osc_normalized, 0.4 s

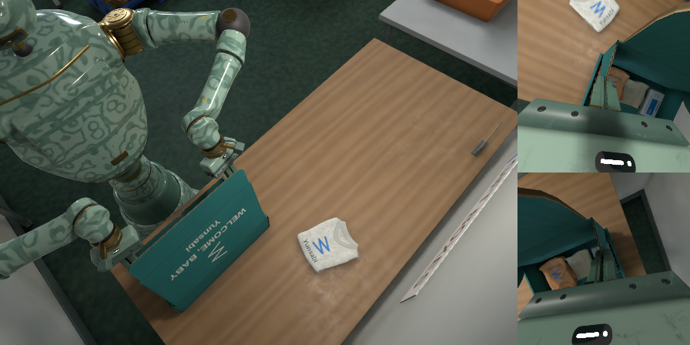R 498 -161 269, 44 -6 -90, -18 -98 -2, 3. L 498 193 267, 43 3 -90, 15 -99 4, 3. Base. Camera 914 -32 1128, -39 29 -87, 71 70 -9

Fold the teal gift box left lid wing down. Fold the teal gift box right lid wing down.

[-0.169, -0.007, -0.111, -0.010, -0.277, 0.018, 0.92, -0.167, 0.003, -0.114, 0.002, -0.270, -0.007, 0.92, 0.000, 0.000, 0.000]
